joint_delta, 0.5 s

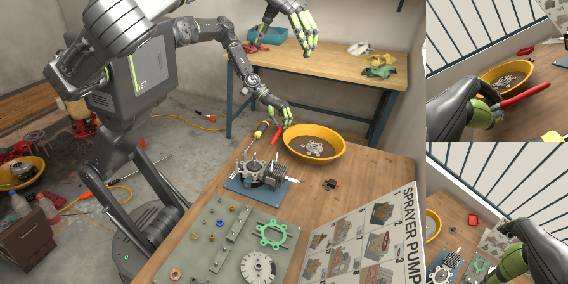R joints 121 13 -80 81 -97 97 -113, 497 6 1284, 0 0 -100, 100 0 0, 96, tips 15 -12 123, 21 106 124, 4 106 125, -13 107 122, -28 104 102. L joints 16 82 -56 113 -39 -17 128, 444 331 863, 38 -29 -88, -91 4 -41, 7, tips 15 -39 124, 23 -61 125, 6 -61 125, -11 -43 56, -22 -42 51. Torso joints 449. Base. Camera 662 -599 1476, -40 69 -60, 87 49 -2

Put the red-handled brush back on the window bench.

L443458536459371496590493t504476489i498515494m499511495r500500500l501500500 B500500500
